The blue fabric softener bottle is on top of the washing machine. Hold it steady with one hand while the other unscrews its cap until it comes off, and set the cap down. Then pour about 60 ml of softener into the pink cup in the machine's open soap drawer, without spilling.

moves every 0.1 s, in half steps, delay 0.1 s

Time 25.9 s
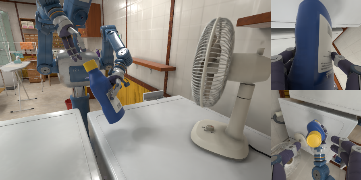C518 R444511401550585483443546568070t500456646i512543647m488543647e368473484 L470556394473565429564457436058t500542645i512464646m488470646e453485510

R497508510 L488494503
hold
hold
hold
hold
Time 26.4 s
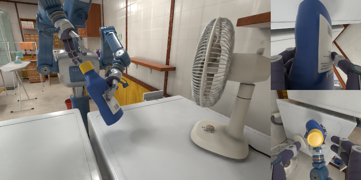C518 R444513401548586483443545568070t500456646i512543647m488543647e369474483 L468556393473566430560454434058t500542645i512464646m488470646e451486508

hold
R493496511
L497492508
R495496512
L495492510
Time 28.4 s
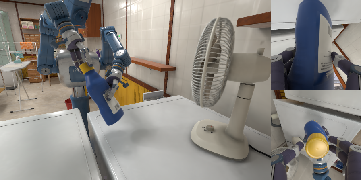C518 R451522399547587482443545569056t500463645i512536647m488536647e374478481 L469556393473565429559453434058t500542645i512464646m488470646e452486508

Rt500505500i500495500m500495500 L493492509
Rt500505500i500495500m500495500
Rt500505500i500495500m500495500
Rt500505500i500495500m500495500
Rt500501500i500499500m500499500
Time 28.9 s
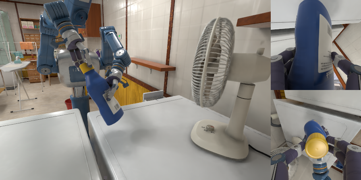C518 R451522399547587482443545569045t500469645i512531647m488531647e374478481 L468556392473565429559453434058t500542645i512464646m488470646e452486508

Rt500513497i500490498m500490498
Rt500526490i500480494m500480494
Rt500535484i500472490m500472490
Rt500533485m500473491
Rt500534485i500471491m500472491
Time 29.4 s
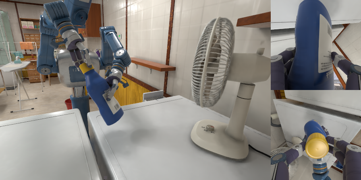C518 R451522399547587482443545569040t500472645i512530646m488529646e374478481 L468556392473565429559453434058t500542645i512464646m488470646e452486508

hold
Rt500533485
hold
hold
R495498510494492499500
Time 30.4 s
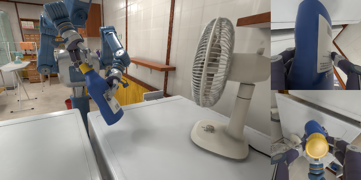C518 R451523398547586482435548559040t500472645i512530646m488529646e374478481 L469556392474565428560453436058t500542645i512463646m488469646e451486508

R495496512488480503500
R495496510488478503500
R495496510487478505500
R495496510487478505500
R495496510487478505500
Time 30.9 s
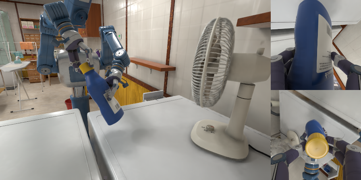C518 R451523399547586482426550546039t500472645i512529646m488528646e374477481 L469556392475564428561452437058t500541645i512463647m488469646e451486509

R495496510485476505500
R495496510485476505500
R495496512485476505500
R495496512485474505500
R497496510485472505500
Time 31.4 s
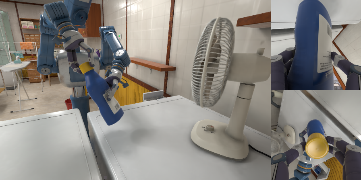C518 R450523399547586482418550526040t500472645i512529646m488529646e374477481 L469556392474565429560453435058t500541645i512463646m488469646e451486508

R497496510483470504500
R495496510483470506500
R495496510488480503500
hold
hold
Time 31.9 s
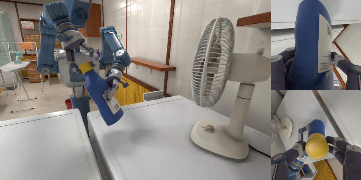C518 R450522399547586482413549502040t500472645i512529646m488529646e374477481 L468556392473566430559454434058t500541645i512463646m488469646e451486508

R495496512487476505500
R495496512473450511500
R495496510462430514500
R495496510454416517500
R495496510452412517500
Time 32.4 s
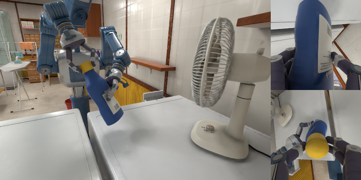C518 R450522399547586482417536457040t500472645i512529646m488529646e374477481 L468556392473566430559454434058t500541645i512463646m488469646e451486508

R495496512452412517500
R495496510452412517500
R495496510452412519500
R495496510450410519500
R497496510450410517500
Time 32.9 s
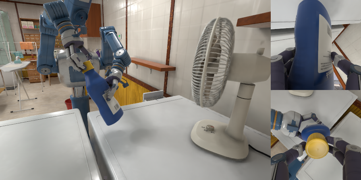C518 R450522399547587483469498405040t500472645i512529646m488529647e374478481 L468556392473566430560454434058t500541645i512463646m488469646e452486508

R495496510452412517500
R495496510452412517500
R495496510450410517500
R495496510450410519500
R495496510450412519500
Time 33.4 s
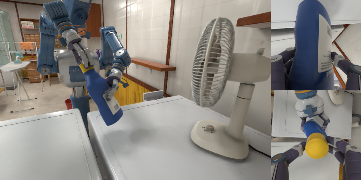C518 R450522399547586483557455431040t500472645i512529646m488529647e374477481 L468556392472566430560454434058t500541645i512463646m488469646e452486508

R497496512450410517500
R497496512452410517500
R495496510452412519500
R495498510450410519500
R495498510450410517500
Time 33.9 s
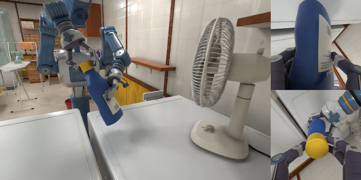C518 R450522399547587482588456518040t500472645i512529646m488529646e374477481 L468556392472566430560454434058t500541645i512463646m488469646e452486508

R495496510450410517500
R495496510450410519500
R495496512450412519500
R495496512450412519500
R495494512452412519500
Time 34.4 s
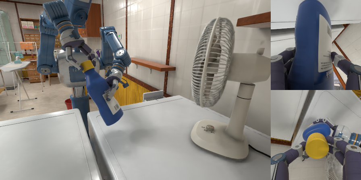C518 R450522399547586482543495590040t500472645i512529646m488529646e374477481 L468556392472565430559454434058t500541645i512463646m488469646e452486508

R495494512452412517500
R493496511460428514500
R493494511469446511500
R495496512483470506500
hold
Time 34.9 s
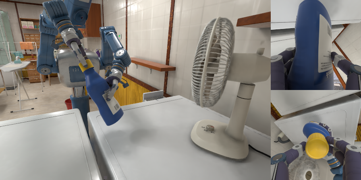C518 R450521399547586482479531593040t500472645i512529646m488529646e374477481 L468556392473565429559453434058t500541645i512463646m488469646e452486508

R495498510
hold
R495496510
R493490511
R486484515
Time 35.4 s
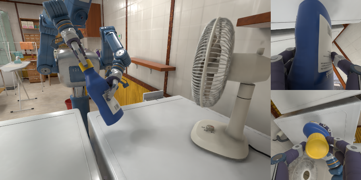C518 R450521399547587482478531592040t500472645i512529646m488529646e374477481 L468556392473565429559453434058t500541645i512463646m488469646e452486508

R478470520
R469460525502504500500
R454460534506510503500
R444470540511514507500
R440498540517516514500t500533486i500472490m500472490
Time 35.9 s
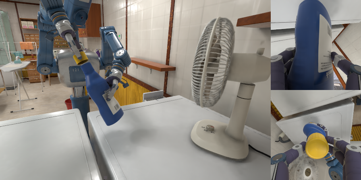C518 R442513403545588483482528594040t500472645i512529646m488529646e370473485 L469556392473565429559453434058t500541645i512463646m488469646e452486508

R442528532520514518500
R450562517522508524500
R460586500521502526500
R469600491518498524500
R475602487512494521500
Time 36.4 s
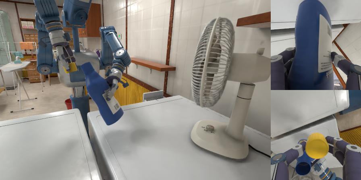C518 R429528406526597497487507599040t500472645i512529646m488529646e368473484 L468556393473565429559453434058t500541645i512463646m488469646e452486508

R477604490508490521500
R477602492504490519500
R475602493500490516500
R473602493499490514500
R472598495495492512500
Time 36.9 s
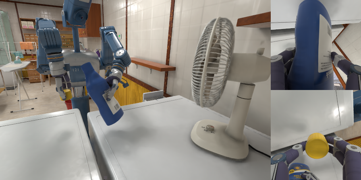C518 R423557401508600504479498598040t500472645i512529646m488529646e373482473 L468556393473565429559453434058t500541645i512463646m488469646e451486508

R474594499493492509500
R479584504495494508500
R485572505495496506500
R491558505
R495540508
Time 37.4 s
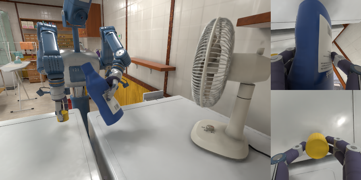C518 R418581399500600501473500596040t500472645i512529646m488529646e377488468 L468556392473565429559453434058t500541645i512463646m488469646e451486508

R497524508
R497512508
hold
hold
hold
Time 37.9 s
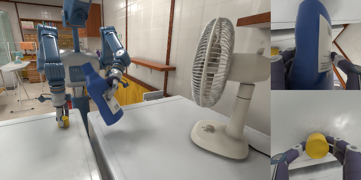C518 R417587399500600500473500596040t500472645i512529646m488529646e378490466 L468556392473565429559453434058t500541645i512463646m488469646e451486508

R497498508
R497502508
R499506508
R499506508
R497506506
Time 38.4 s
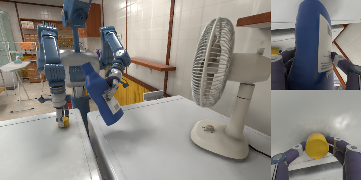C518 R418588399500600500473500596040t500472645i512529646m488529646e378490466 L468556392473565429559453434058t500541645i512463646m488469646e452486508

R497508506
R497496508
hold
hold
hold
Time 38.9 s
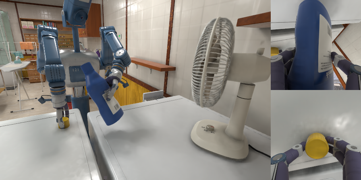C518 R417589399500600500473500596040t500472645i512529646m488529646e378491466 L468556392473565429559453434058t500541645i512463646m488469646e452486508

hold
hold
Rt500524492i500480494m500480494 L493494513500504500500
Rt500507499i500494499m500494499 L490494519500510498500
Rt500499500i500501500m500501500 L489496529502516498500
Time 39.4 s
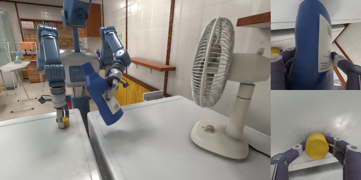C518 R418589400500600500473500596040t500472645i512529646m488529646e378491466 L468556393471566430558454433058t500541645i512463646m488469646e452486508

Rt500497500i500503500m500503500 L486496537504522498500
Rt500495500i500505500m500505500 L483496545506528499500
R497496506t500488500i500511500m500511500 L483496552506534497500
R497488506 L486496561506540497500
R497476508t500493500i500506500m500506500 L487496567506542497500
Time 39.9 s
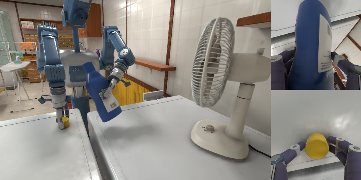C518 R418589399500600500473500596052t500466645i512535646m488534647e378491466 L465557402459569441541456420058t500541645i512463646m488469646e455485510

R497458508 L493496572507544495500
R497444508 L497492572505544494500
R497438508 L500490574505544494500
R497438508 L502488577503544494500
R497454508 L508488577500542496500
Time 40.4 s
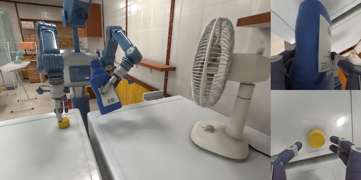C518 R417578399500600500474500596064t500459645i512541646m488540647e376487469 L464557419442574465504460408058t500541645i512463646m488469646e461485513

R497470506 L510488577500544496500
R499484506 L514486580500544496500
L518486576498542496500
L520486578496544496500
L520486576494544495500
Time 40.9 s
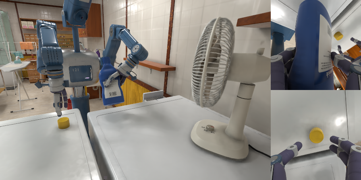C518 R418571399500600500474500596064t500459645i512541646m488540647e375485470 L468556442436576493462460416058t500541645i512463646m488469646e466483518

L522488575494544497500
L526488575492544497500
L529490571492542497500
L529492571490542499500
L529494569490544499500
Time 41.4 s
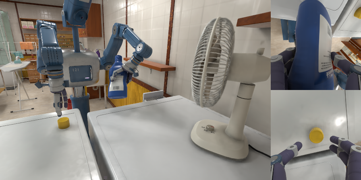C518 R418571400500600500473500596064t500459645i512541646m488540647e375485470 L476554461439578513432457441057t500541645i512463646m488469646e471480524

L529496565490544501500
L528500561490542501500
L528504559488542501500
L530508555488542501500
L531510553488540503500
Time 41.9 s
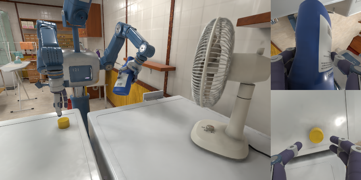C518 R418571400500600500473500596064t500459645i512541646m488540647e375485470 L484556476446579527416452473057t500541645i512463646m488469646e475479531

L529514551488540503500
L529516547487542505500
L530520545487542505500
L530524543487540505500
L530526539487540505500
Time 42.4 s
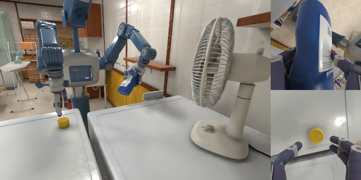C518 R418571400500600500473500596064t500459645i512541646m488540647e375485470 L493562488455581537416448513057t500541645i512463646m488469646e480479536

L530530539487542505500
L528534539487542505500
L527534535487540507500
L527538533489540507500
L525540533489540507500
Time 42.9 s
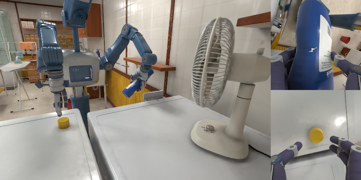C518 R418571400500600500473500596064t500459645i512541646m488540647e375485470 L502573498468584543433447553057t500540645i512463646m488469646e485481540

L523542531489540507500t500465490i500531491
L523544531489542507500
L521546530491540509500
L519546528491540509500
L517546526491538509500
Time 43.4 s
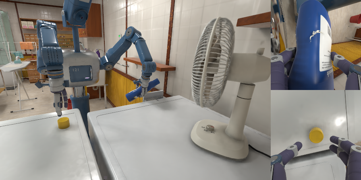C518 R418571400500600500473500596064t500459645i512541646m488540647e375485470 L509588505478587545463450578057t500540645i512463646m488469646e491486542

L515544526491536509500
L512536523493528507500
L506526519495522506500
L503516514498516504500
L501506512498510502500
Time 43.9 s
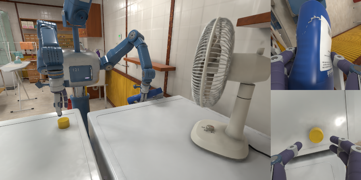C518 R418571400500600500473500596064t500459645i512541646m488540647e375485470 L513599509485588544490454588056t500540645i512464646m488469646e497491543

hold
hold
hold
L499492508
L499492508502500502500
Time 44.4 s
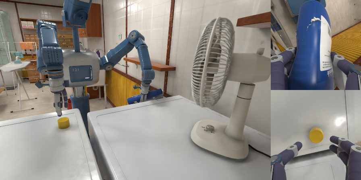C518 R418571400500600500473500596064t500459645i512541646m488540647e375485470 L513601510486589544494455589056t500540645i512464646m488469646e498492543

R496498504
hold
hold
hold
L497492508500498502500
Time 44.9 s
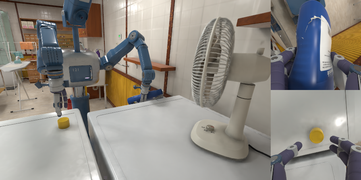C518 R418571399500600500473500596064t500459645i512541646m488540647e375485470 L513601510485589544495455589056t500540645i512464646m488469646e498492543

L497492508502498504500
L499492508504498504500
L497492508503500506500
L495492508503500510500
L495490508503498512500
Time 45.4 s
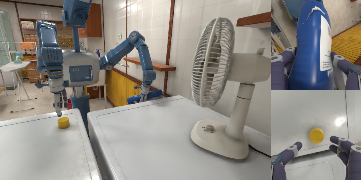C518 R418571399500600500473500596064t500459645i512541646m488540647e375485470 L513601510481587545497454589056t500540645i512464646m488469646e498493543

L495486510503498512500
L497482510503500512500
L497480508503500512500
L497478508503498510500t500463488i500531492m500528492
L495478508503498510500
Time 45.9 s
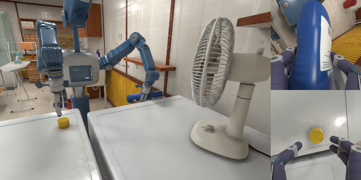C518 R418571399500600500473500596064t500459645i512541646m488540647e375485470 L512599510471584547502452588056t500540645i512464646m488469646e500495542

L497480508503500508500
L499484508503500506500
hold
L499490506
hold
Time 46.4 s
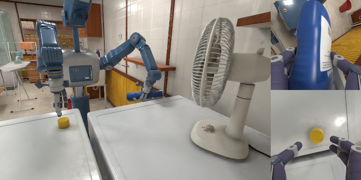C518 R418571399500600500473500596064t500459645i512541646m488540647e375485470 L512597511466581548505451587056t500539645i512464646m488469646e500495542

hold
hold
hold
hold
L497492508
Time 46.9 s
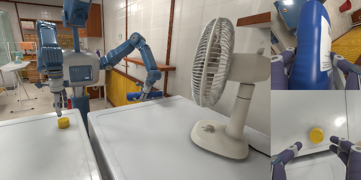C518 R418571399500600500473500596064t500459645i512541646m488540647e375485470 L512597511466581548505451587056t500539645i512464646m488469646e500495542

hold
hold
L499492508
hold
hold
